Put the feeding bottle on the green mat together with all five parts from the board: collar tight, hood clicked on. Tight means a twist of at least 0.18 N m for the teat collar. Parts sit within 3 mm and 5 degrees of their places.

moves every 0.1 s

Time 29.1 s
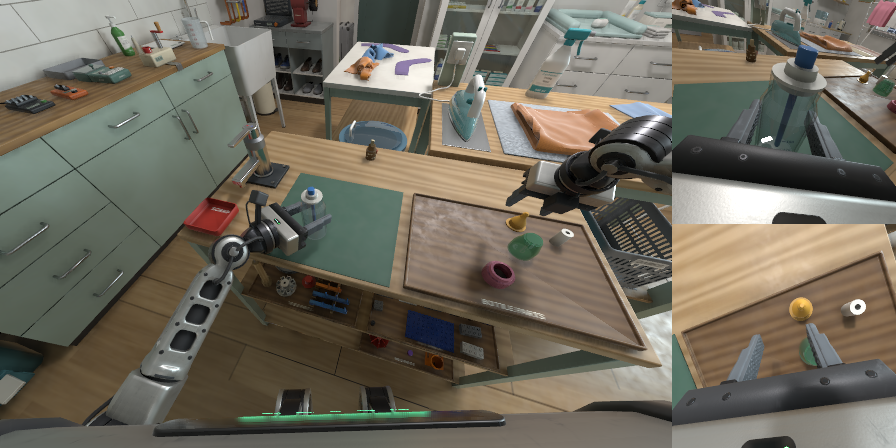C551 R607591336517591538591500458056e628532251 L490598340572521567568500427057e429601236

R530514503500507500500
R519515505500505499500
R510516506500504499500
R504513505500503500500
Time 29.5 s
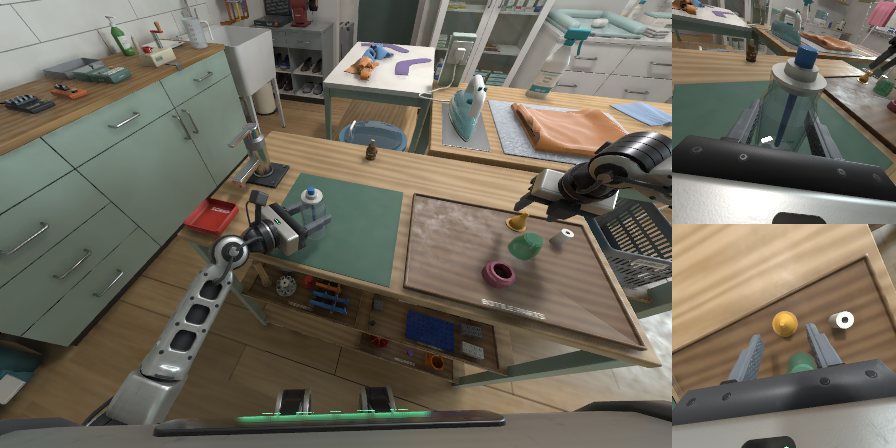C551 R615598338520591536587500451056e628533251 L490598340572521567568500427057e429601236

hold
R500501500
hold
hold
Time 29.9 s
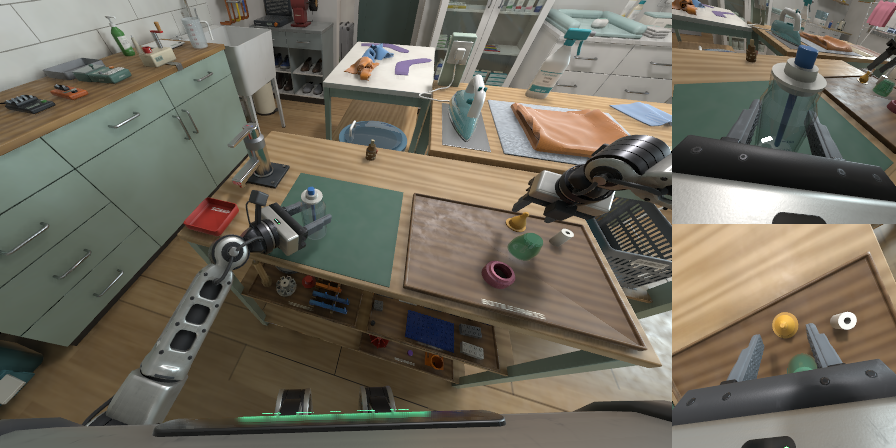C551 R615599338520591537587500450056e628533252 L490598340572520567568500427057e429601236

R502509504500500500497
R504518508
R504522509e497504511
R504522508e497502510
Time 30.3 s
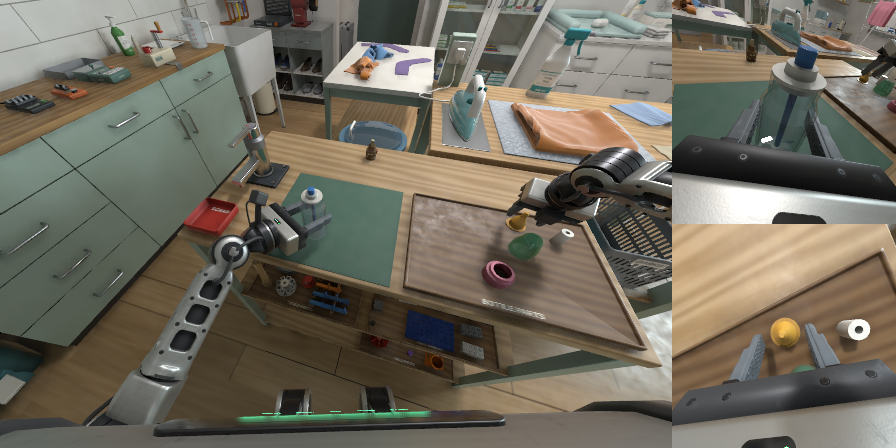C551 R616607341520591536587500450053e627535255 L490598340572521567568500427057e429601236

R502517506e497504508
R501512502
R500506500
R500503500
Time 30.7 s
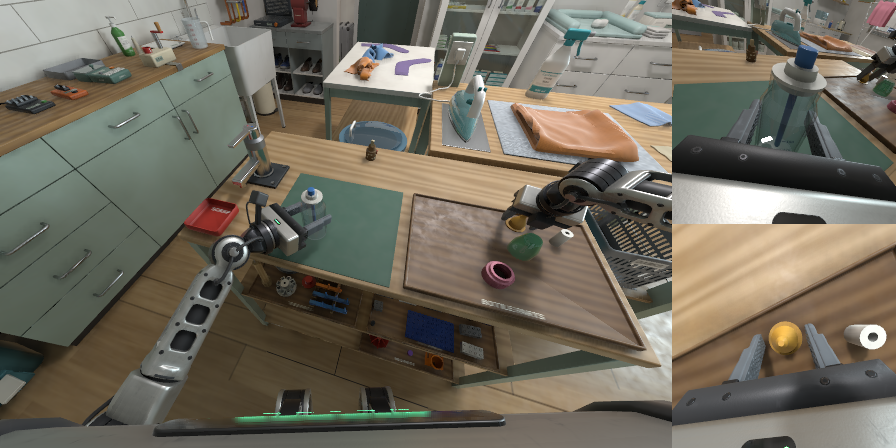C551 R617611342521591537587500450053e626537258 L490599340572520567568500427057e429601236

hold
hold
R500500500500500500460
R500500500500500500460
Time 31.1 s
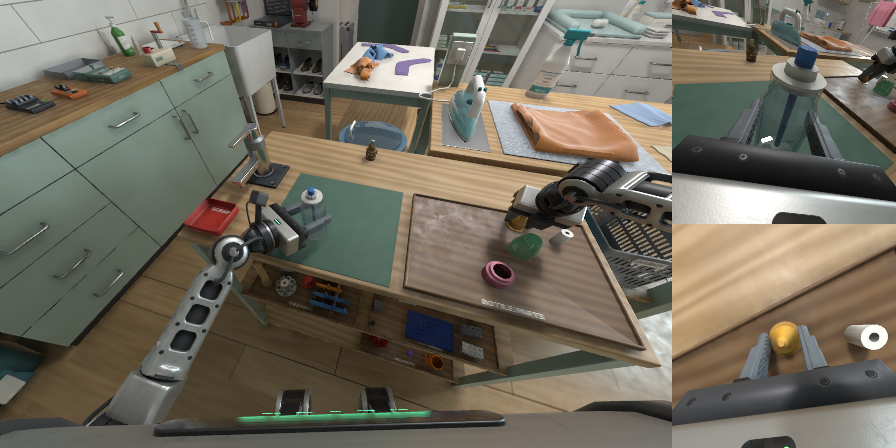C551 R617612342521591537587500450032e626537258 L490599340572520567568500427057e429601236

R500500500500500500463
hold
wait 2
R500490500500499500500
R499481500500498500500
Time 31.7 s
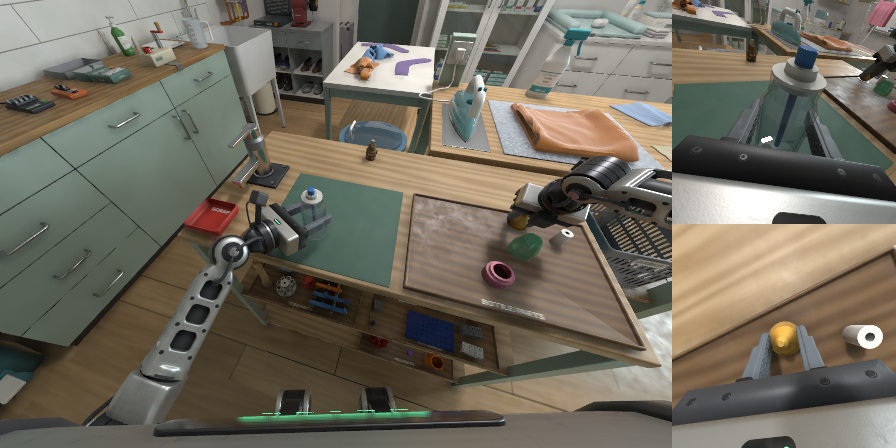C551 R617609342520591537587500451033e626536257 L490599340572521567568500427057e429601236

R493480500500497500500
R484483500500495500500
R471484500500493500500
R460484500500492500500
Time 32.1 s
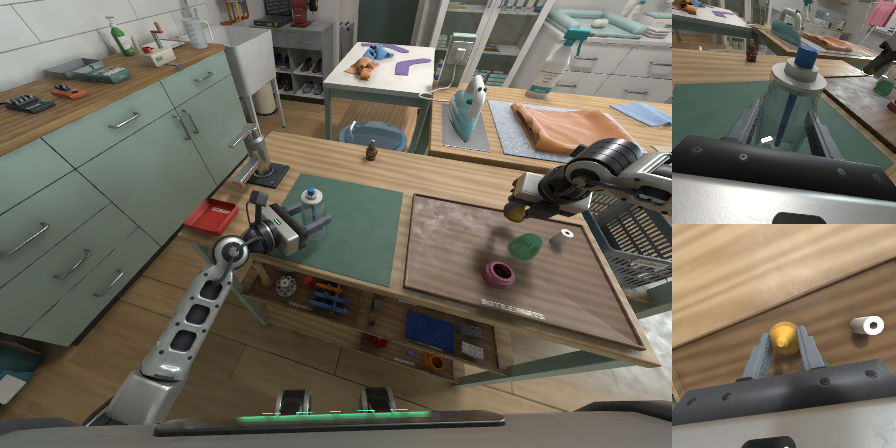C551 R607601342517591539591501459033e627535256 L490599340572520567568500427057e429601236

R453484499500492500500
R450485499500491500500
R450486500500491500500
R449486499499491500500e491499523
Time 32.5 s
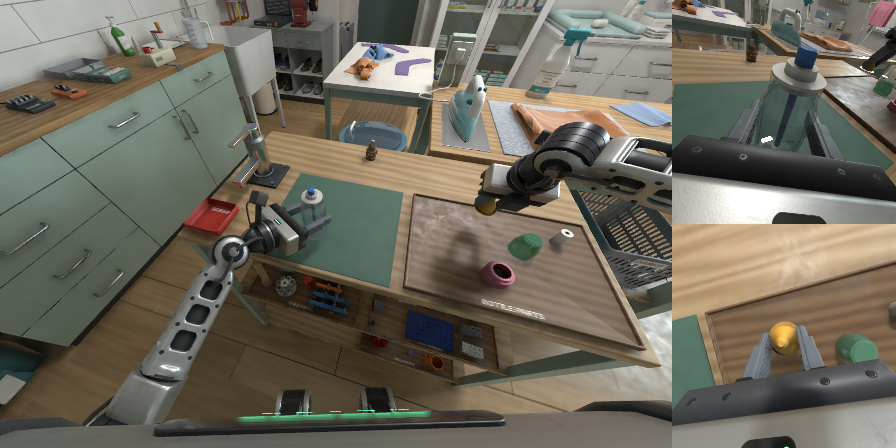C551 R585594341512591541596500472033e625536262 L490599340572520567568500427057e429601236

R449487499499491500500
R449487499500491500500
R449487499500491500500
R449487499500491500500
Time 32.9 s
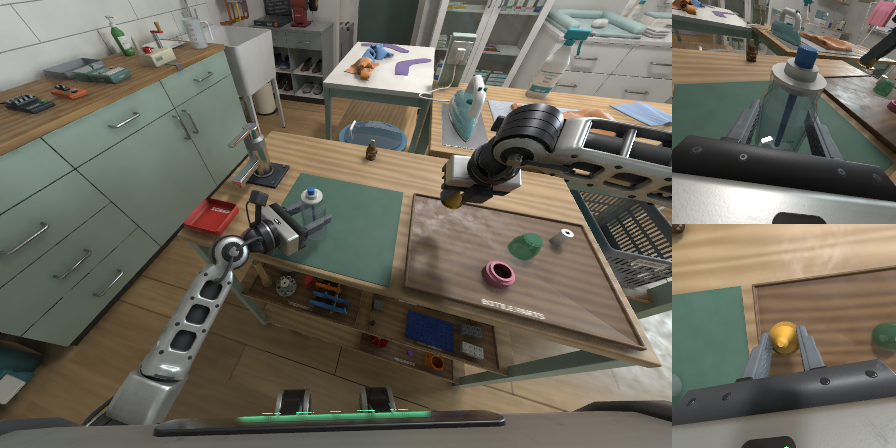C551 R562588341507591542599500485033e619536274 L490598340572520567568500427057e429601236

R450487499500491501500
R450488498500491501500
R449488498500491500500e473495531
R449487499500492500500e470493531
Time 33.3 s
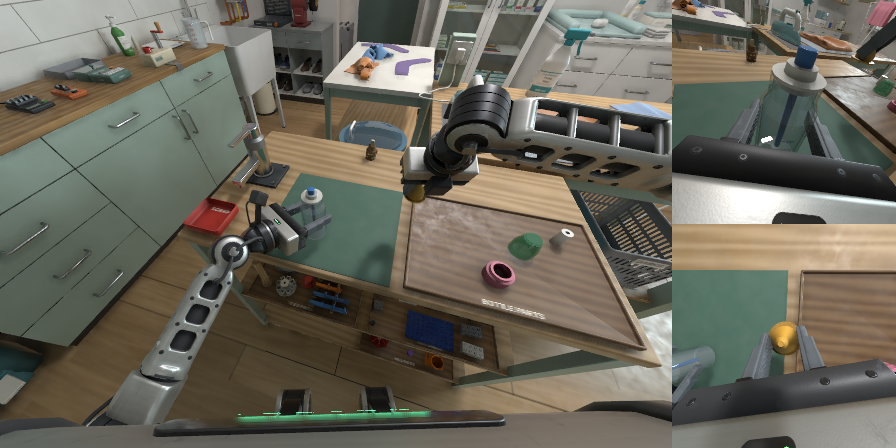C551 R540582340501591542600500499033e608535288 L490598340572520567568500427057e429601236

R449487499500492500500e467497529
R449488499500491501500e466498526
R449489498500491500500
R449489498500491500500
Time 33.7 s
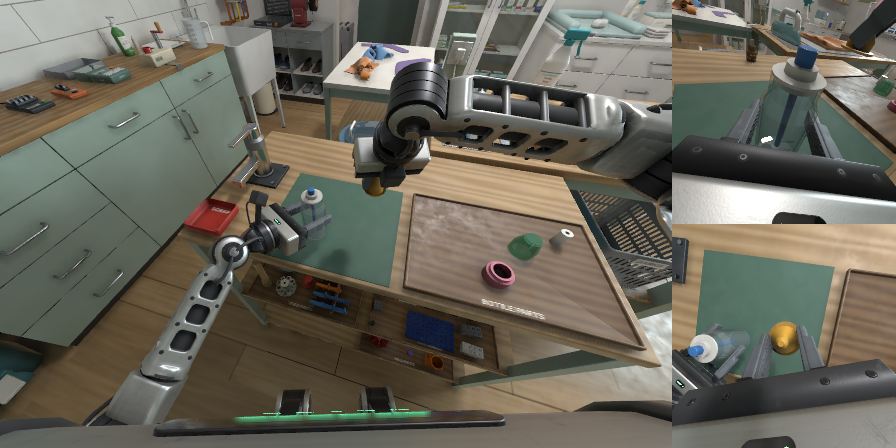C551 R517577339495591542599500512033e592534300 L490599340572520567568500427057e429601236

R449488499500491500500
R449489499500491501500
R451490498500491501500
R455491498500491500500
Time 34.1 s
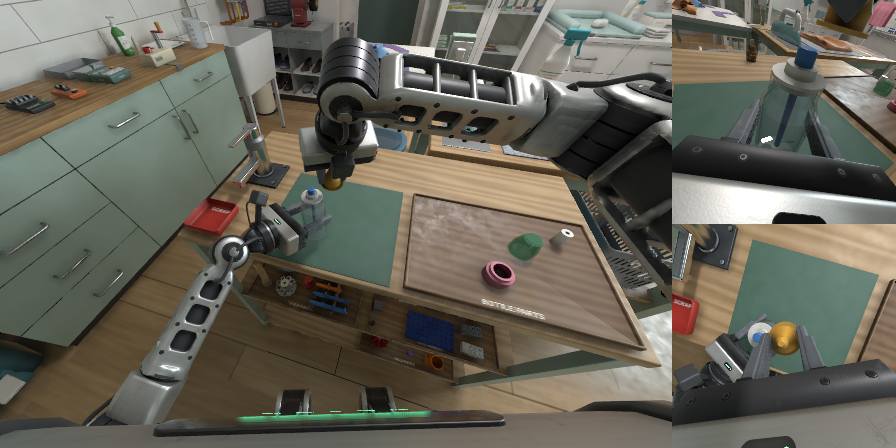C551 R495572338489591540597500526033e574532307 L490599340572520567568500427057e429601236

R466497499500492500500
R478505499500494501500
R490512500
R497515500501499500500
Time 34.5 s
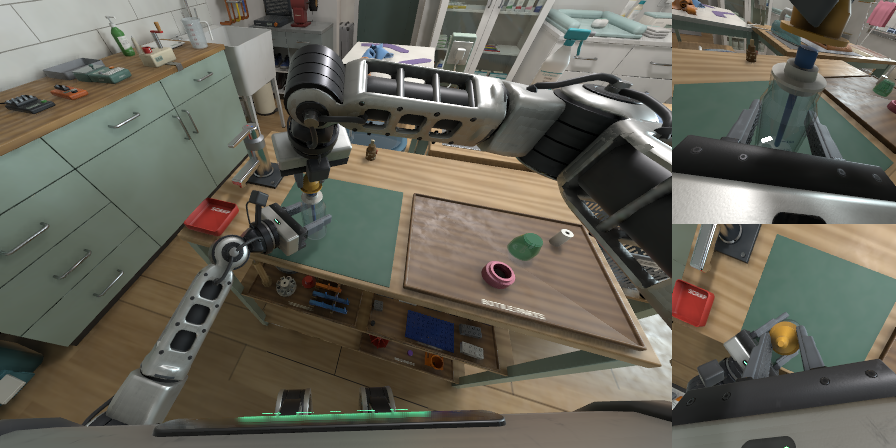C551 R487575338486591539595500532033e566533309 L490599340572520567568500427057e429601236

R500510500
hold
R500501500
hold
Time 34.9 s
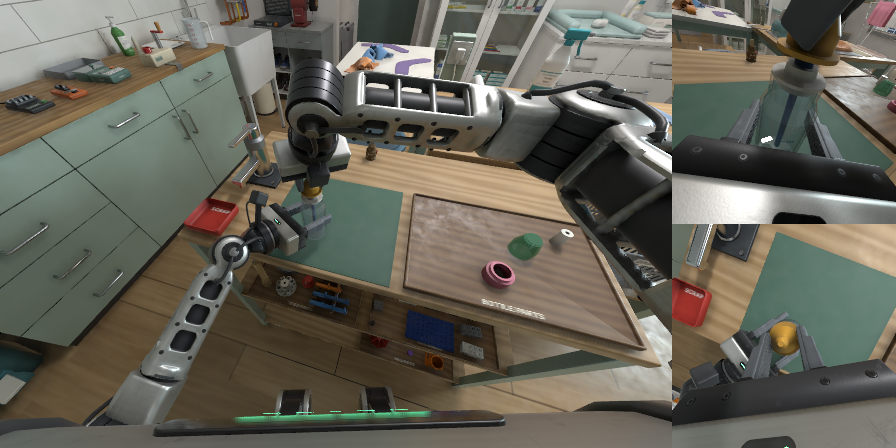C551 R486577337486591540595500533033e566534309 L490599340572520567568500427057e429601236

hold
hold
R500504501499500500500
R500508501498500500500
R500511500
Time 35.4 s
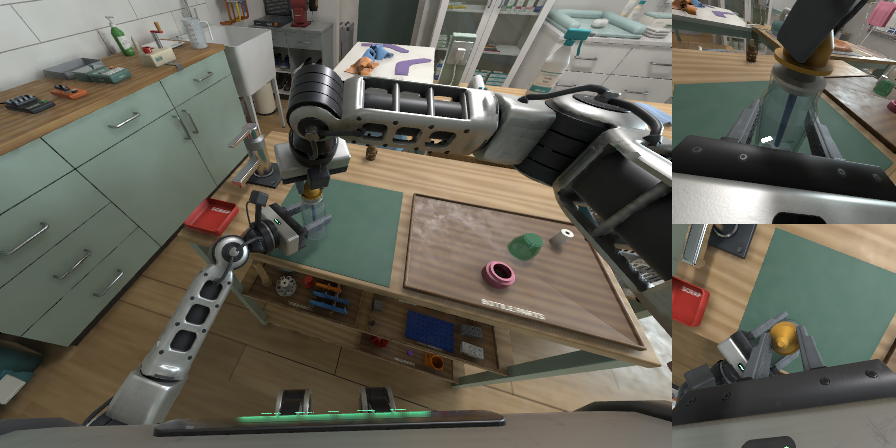C551 R486579338486591538595501533033e565535309 L490599340572520567568500427057e429601236

R500510500
R500506500
hold
hold
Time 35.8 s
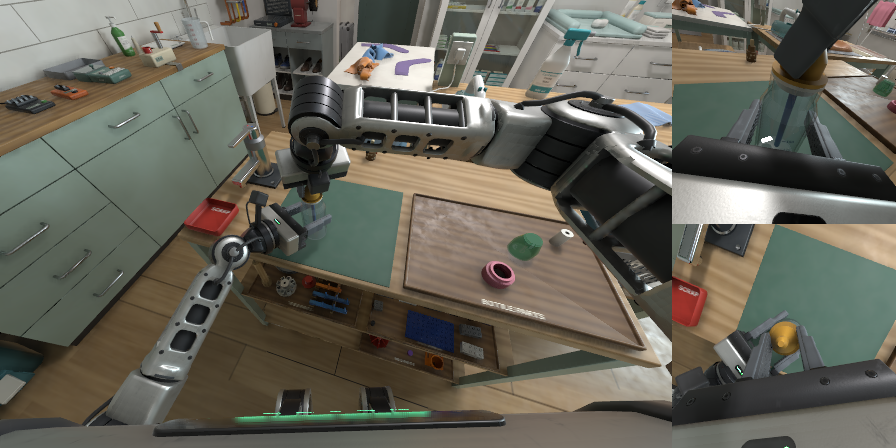C551 R486581338486591539595501533033e566536308 L490599340572520567568500427057e429601236

R500501500500500499517
hold
hold
R500500500
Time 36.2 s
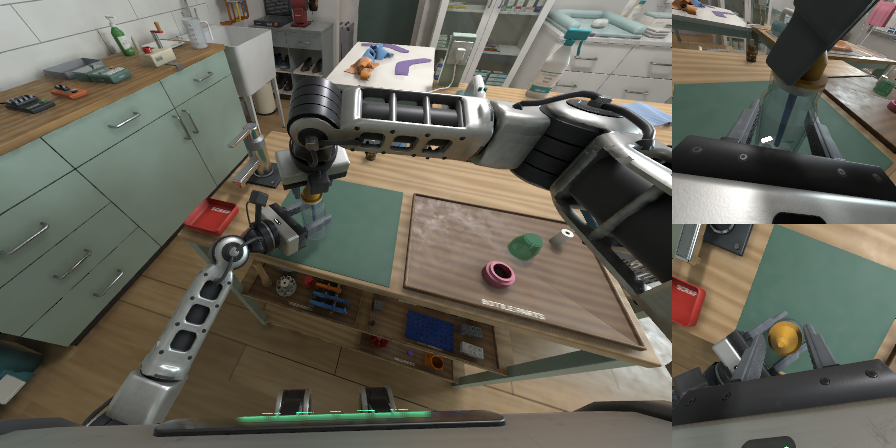C551 R486581338487591539595500533050e565536308 L490599340572520567568500427057e429601236

R500494500
R500483500499499500500
R501475499498499500500
R504472498497499499500
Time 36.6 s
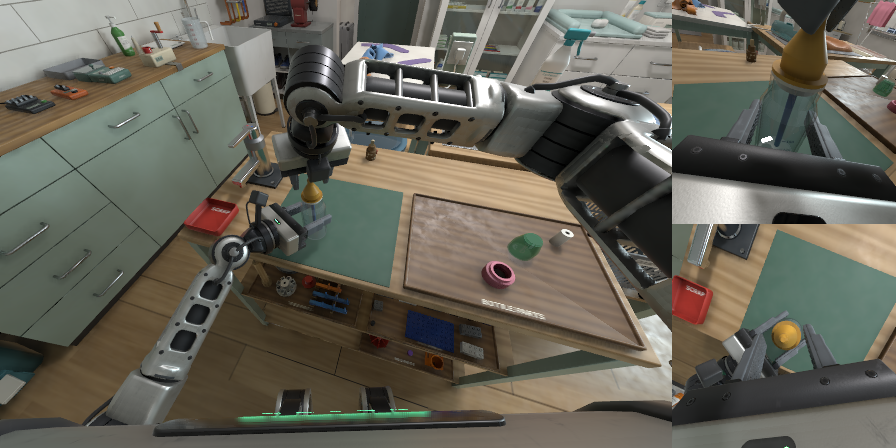C551 R487573337487592537594500534050e565533309 L490599340572520567568500427057e429601236

R515476495497498498500
R530486491496498498500
R543495487495498498500
R549501484495498498500
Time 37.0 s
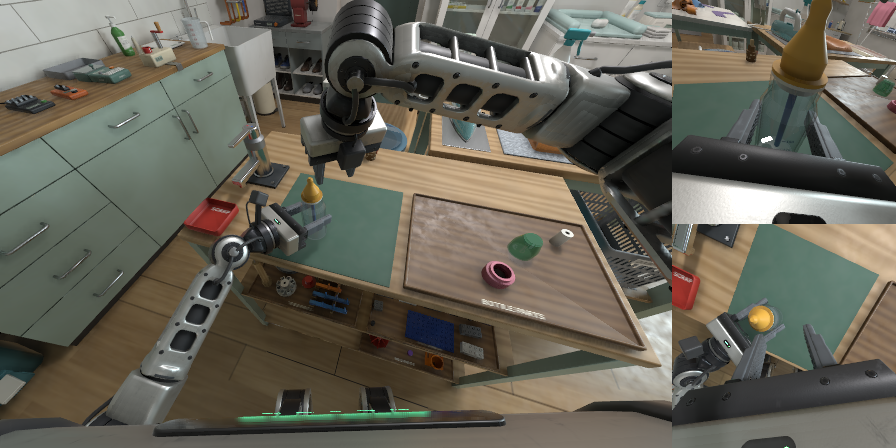C551 R502568333488594531593500537050e576530307 L490599340572520567568500427057e429601236

R551504483495497498500e548500482
R551507483495497497500
R551508484495498497526
R551509484495498498500
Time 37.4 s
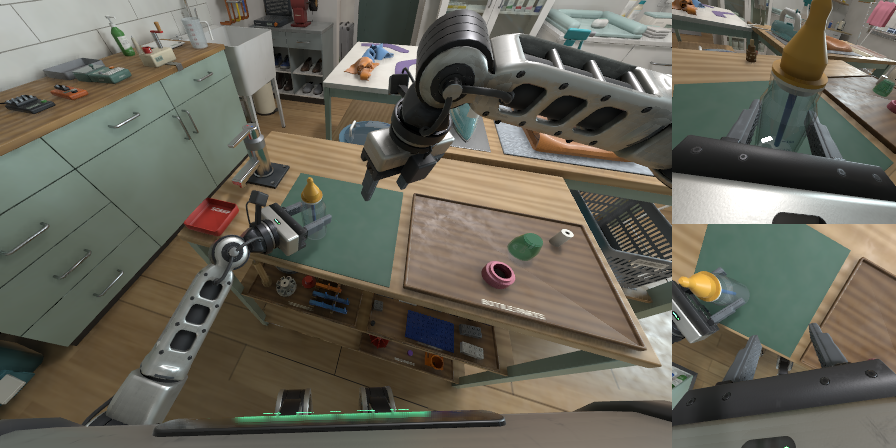C551 R524571325490597524592499540075e596531298 L490599340572520567568500427057e429601236

R551509483495498498500
R551509483495498498500
R551510484495498497500
R550511484496498497500
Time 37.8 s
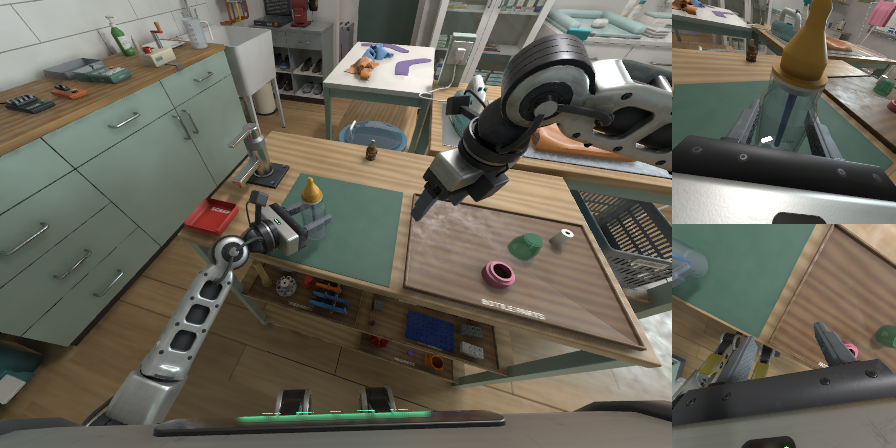C551 R547575318493598517590499543076e614532281 L490599340572520567568500427057e428601236

R549511484496498498500
R549511484495498498500
R549512484495498497500
R548514485495498497500
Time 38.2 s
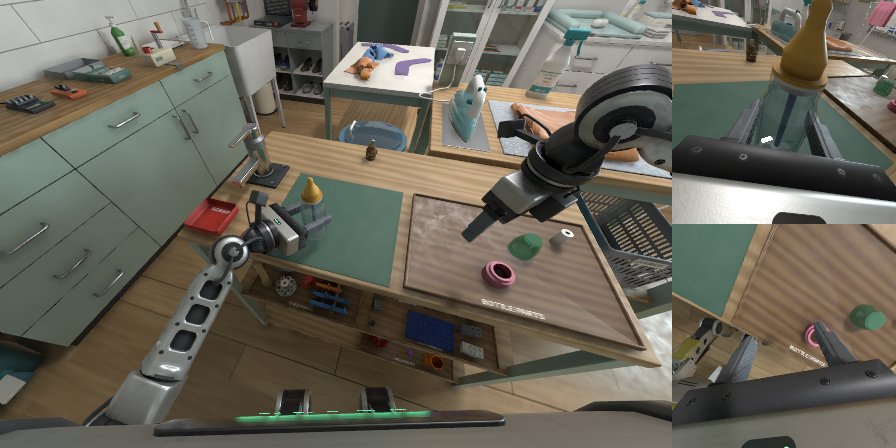C551 R569580311496599510589499546076e625532261 L490599340572520567568500427057e428601236

R547517485495498498500
R545520486495497498500
R535525488496497497500
R520530493497498498500
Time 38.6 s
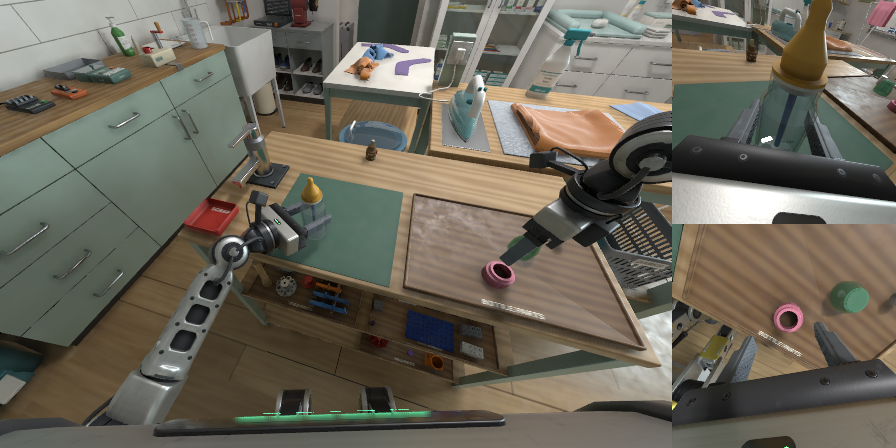C551 R586590305498600503587500550076e629530246 L490599340572520567568500427057e428601236

R509530497497499499500
R503525499497499498500
R500516500
hold
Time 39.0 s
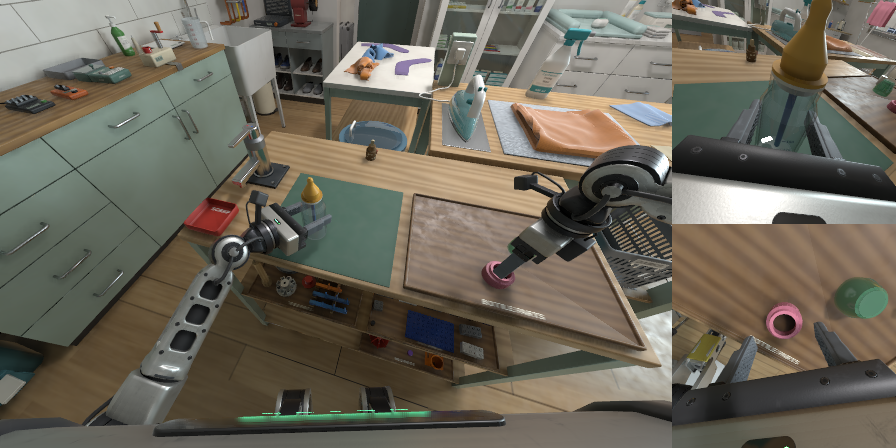C551 R587600305500600500586500551076e629532247 L490599340572520567568500427057e429601236

R500501500
hold
hold
R500510501
R500520501
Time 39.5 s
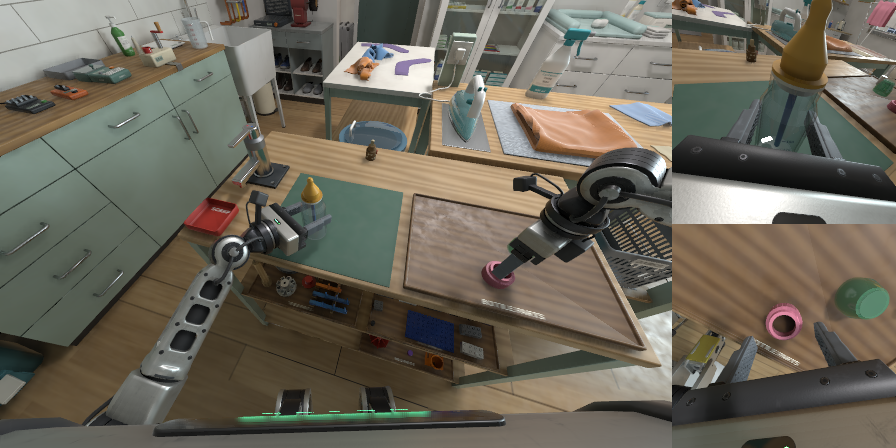C551 R587601305500600500586500551076e629532248 L490599340572520567568500427057e429601236

R500525501
R499524501
R500519501
R500513500
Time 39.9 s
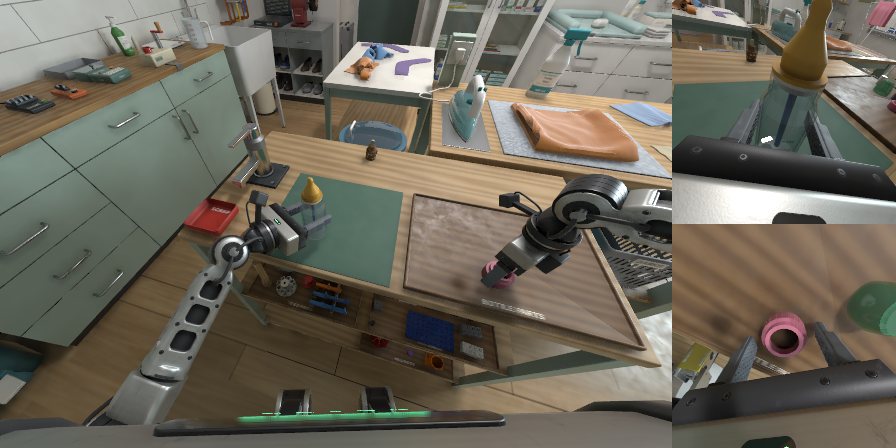C551 R587611305500600500586500551076e628534250 L490599340572521567568500427057e429601236

R500506500
R500502500
R500501500
hold
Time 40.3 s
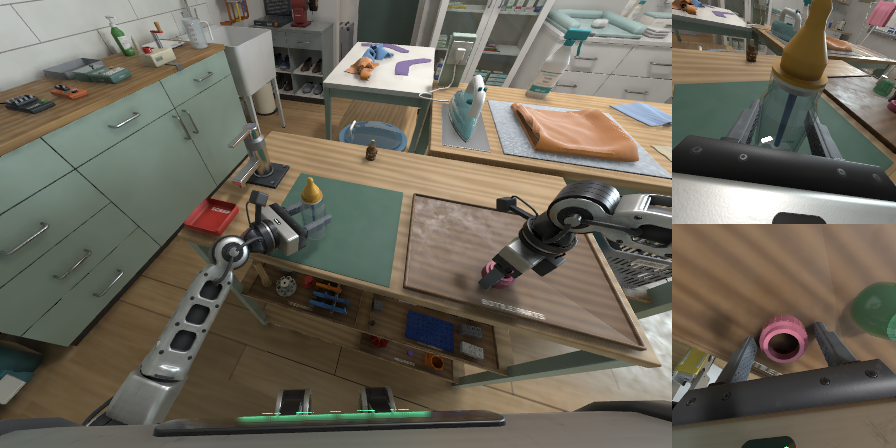C551 R587613305500600500586500551076e628535250 L490599340572520567568500427057e429601236

hold
R500500500500500500460
R500500500500500500460
R500500500500500500460
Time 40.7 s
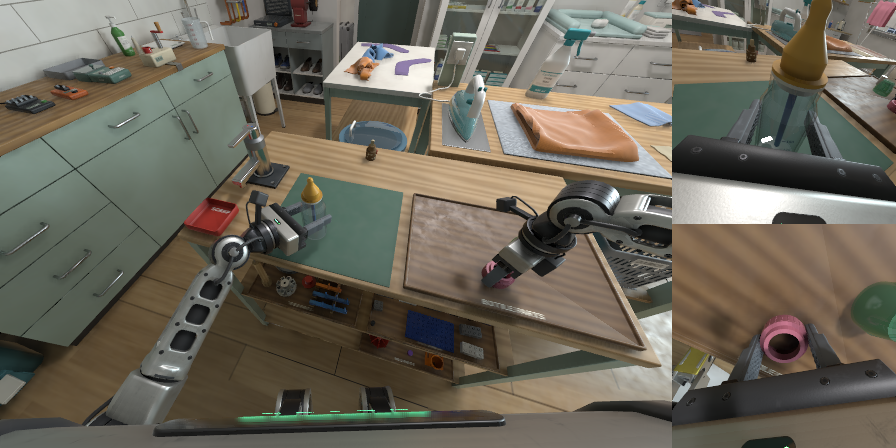C551 R587613305500600500586500551055e628535250 L490599340572520567568500427057e429601236

R500500500500500500490
R500500500500500500490
R500500500500500500490
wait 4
R500490500500498500500
R500479501500495500500
R498472501500491500500
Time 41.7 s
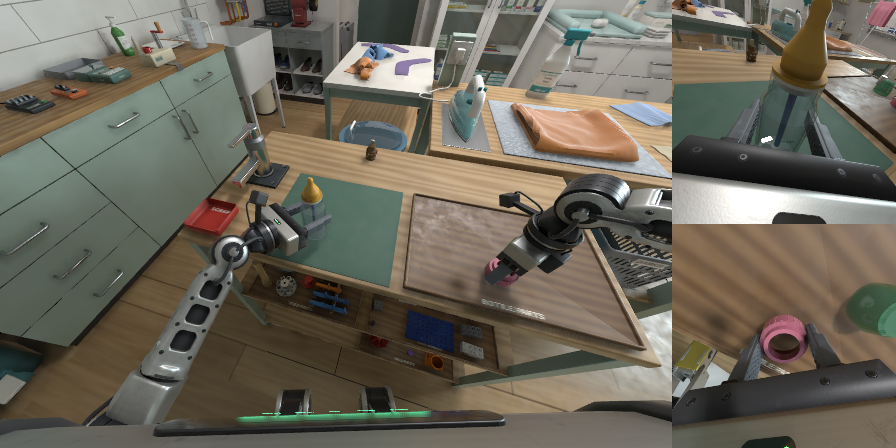C551 R587609305500600500584500554055e629534249 L490599340572520567568500427057e429601236

R494470502500488500500
R484473505500485500500
R474476508499483500500e496500522
R468479511499482500500
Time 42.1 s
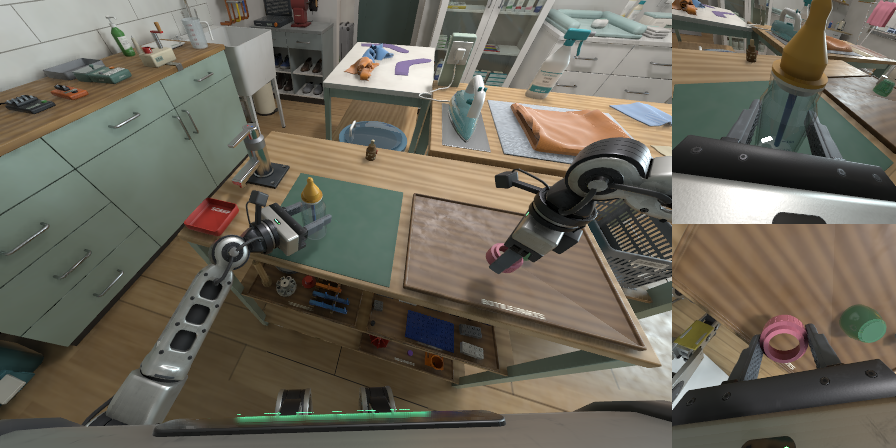C551 R581596307500600500570500571055e628533253 L490598340572520567568500427057e428601236

R466481512500482500500
R464483511500482500500
R462483512500482500500
R461483513500483501500
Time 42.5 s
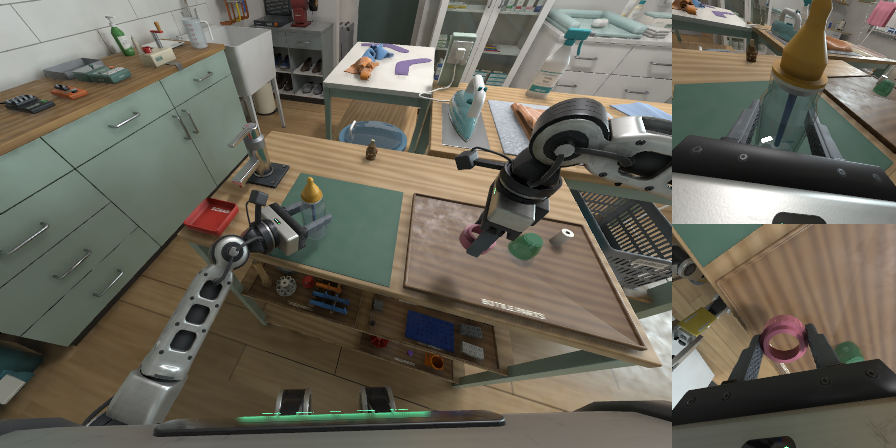C551 R565588312500600500547500588055e622534269 L490598340572520567568500427057e429601236

R462483513500483501500
R461484512500482500500
R460485513500482500500
R460485513500482500500
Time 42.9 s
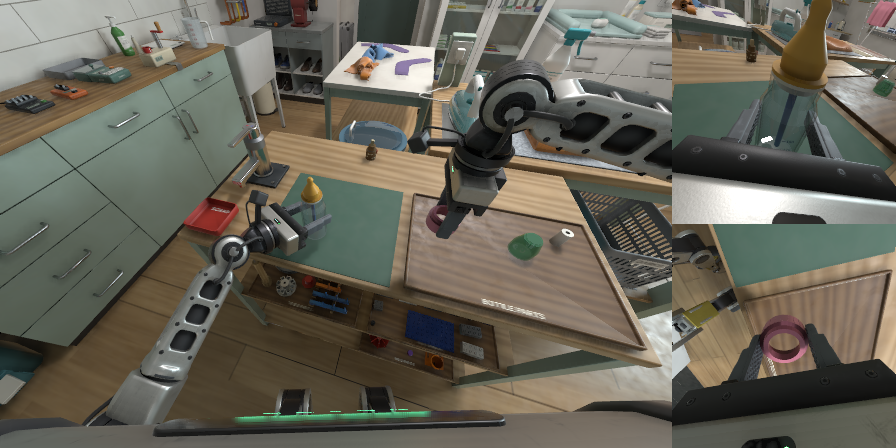C551 R547581318500600500522500598055e611534285 L490598340572520567568500427057e429601236

R460485513500483500500
R460485513501483500500
R460485513501482501500
R460486513500482501500
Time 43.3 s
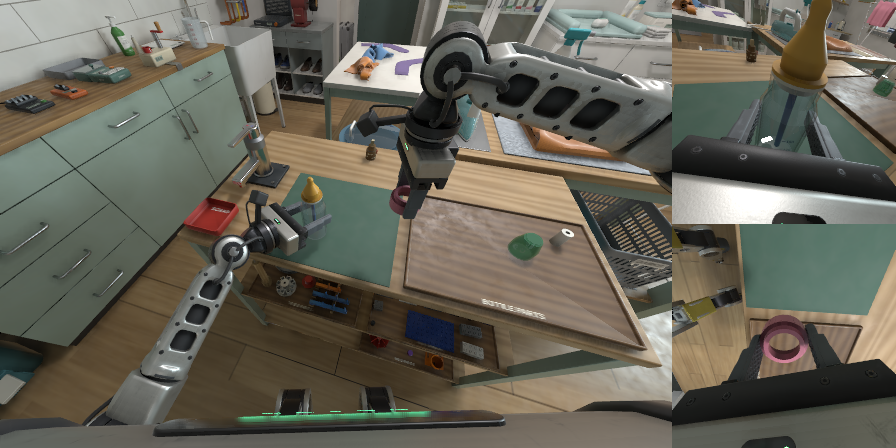C551 R529574323500600500494500600055e596532298 L490598340572520567568500427057e429601236

R460486513500482500500e463488521
R460487513500483500500
R461487513500483500500
R462488512501482501500
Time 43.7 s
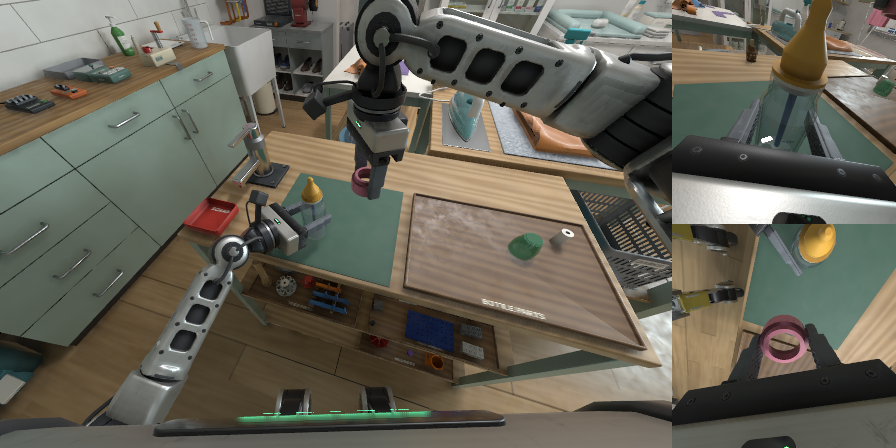C551 R511568329501600499468501595055e578527306 L490598340572520567568500427057e429601236

R462488512501482501500
R462489512500483500500
R463491512500483500500
R468495511501483500500
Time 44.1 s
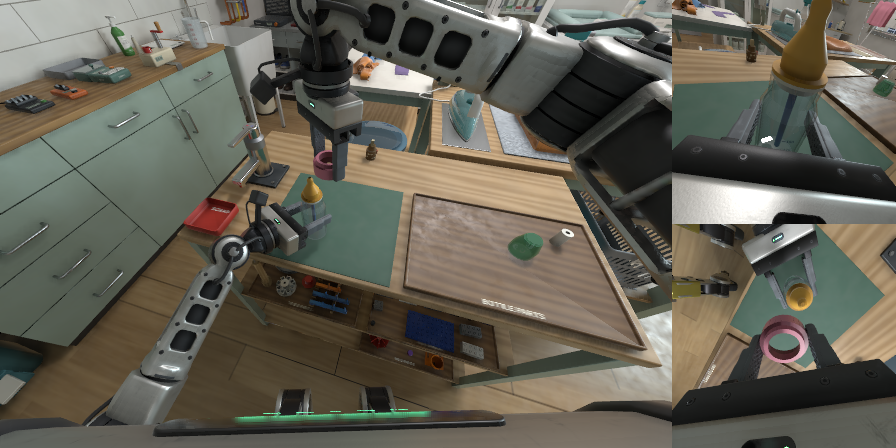C551 R495563334500600499443501582055e560523309 L491598340572520567568500427057e429601236

R473500509501484501500
R484511505500487501500
R494521502500490500500
R499528501500494500500
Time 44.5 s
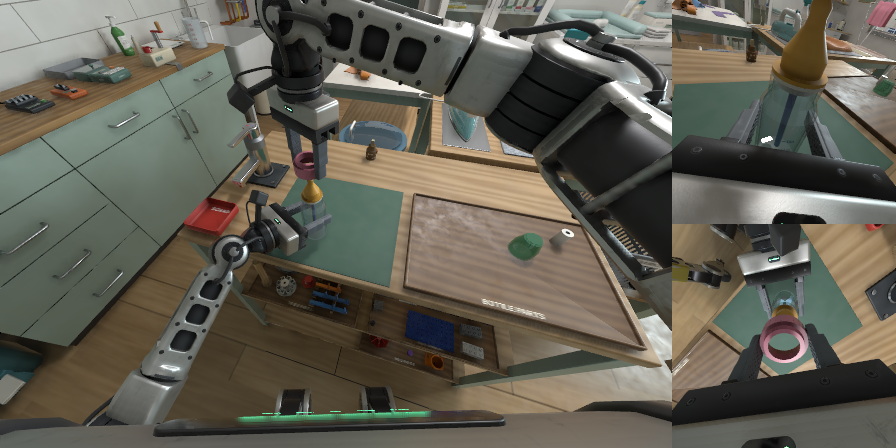C551 R487567336500600500428501569055e552524309 L490598340572521567568500427057e429601236

R500529500500497500500
R501526500
R500520500500497501500
R500510501501482500500
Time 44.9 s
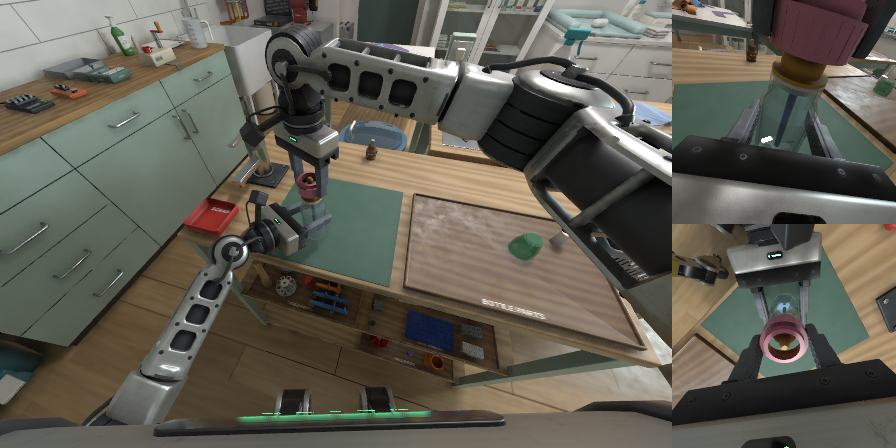C551 R487579336500600500424500566055e553530309 L490598340572520567568500427057e429601236

R500503500500465500500
R500500500500457500500
R500500500500456500500
R500500500500456500500
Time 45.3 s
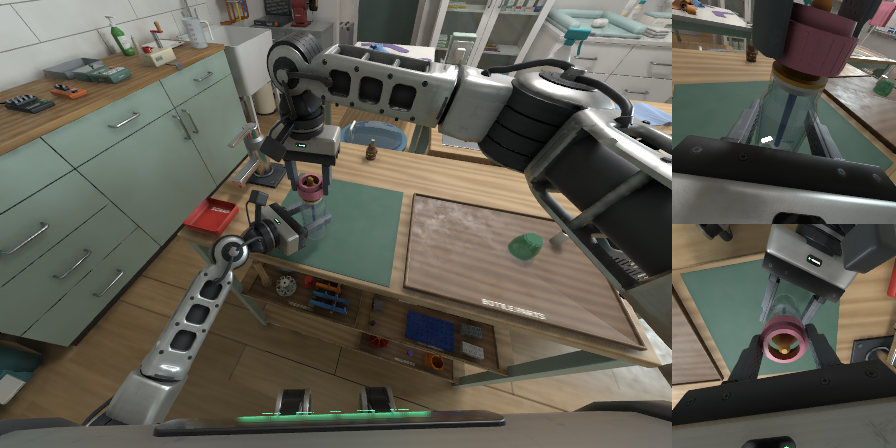C551 R487579336500600500401500512055e553530309 L490598340572520567568500427057e429601236

R500500500500456500500
R500500500500456500500
R500500500500456500500
R500500500500456500500
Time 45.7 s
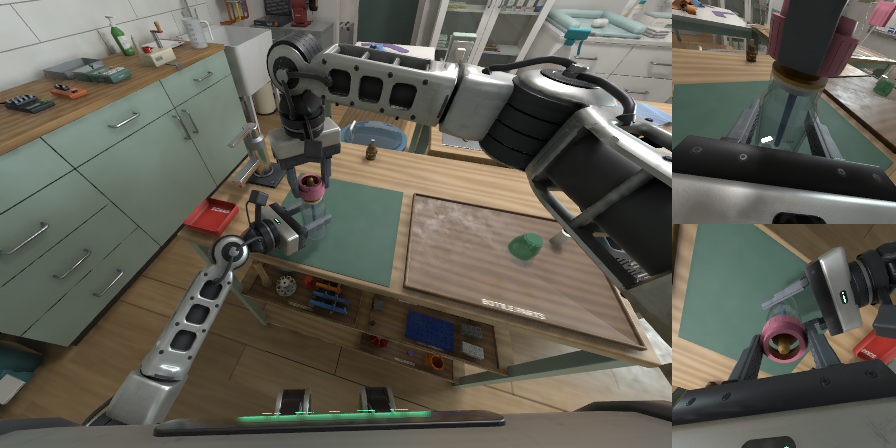C551 R487579336500600500415500447055e554529309 L490598340572520567568500427057e429601236

R500500500500459500500
R500500501500475500500
R500500501500492500500
hold
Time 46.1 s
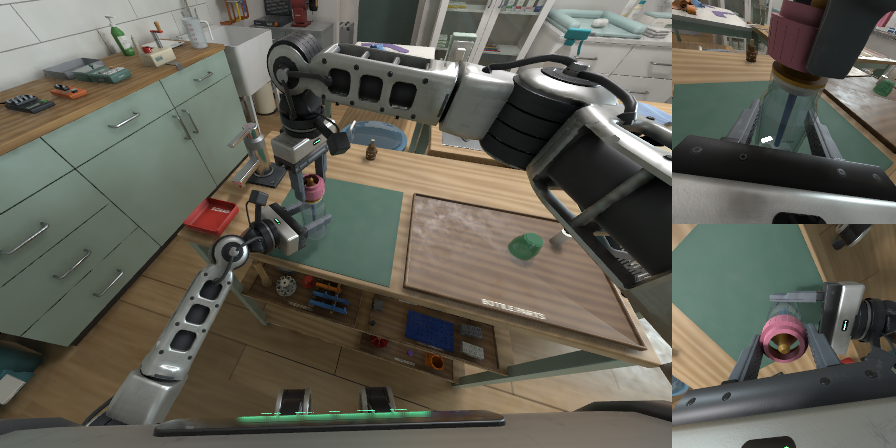C551 R487579337500600500442500418055e553529309 L490598340572520567568500427057e429601236

hold
R500504500
R500508499
R500510500
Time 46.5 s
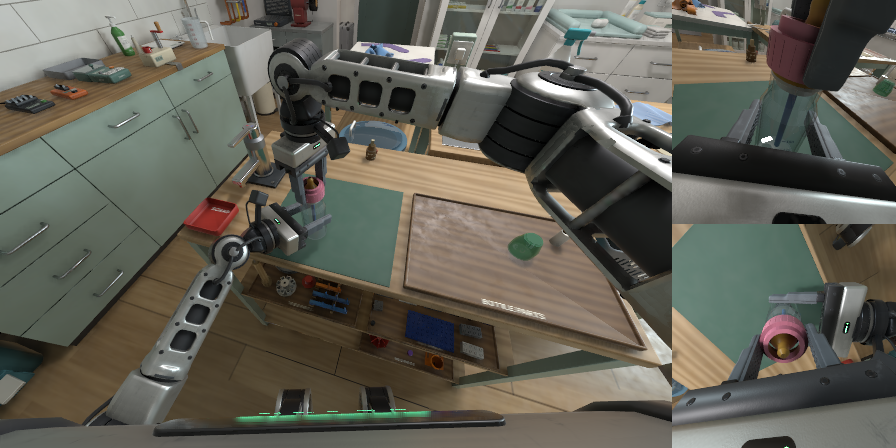C551 R487582336500600500442500418055e554530309 L490598340572520567568500427057e429601236

R500510500500499500500
R500509500
R500506500500502500500
R500503500500512500500
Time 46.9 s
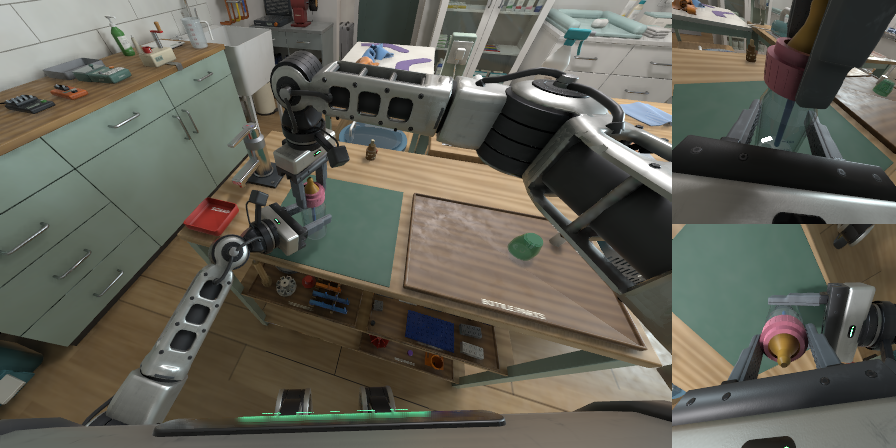C551 R487584336500600500440500420055e554532309 L490598340572520567568500427057e429601236

R500502500500523500500
R500502500500536500500
R500502500500546500500
R500502500500550500500
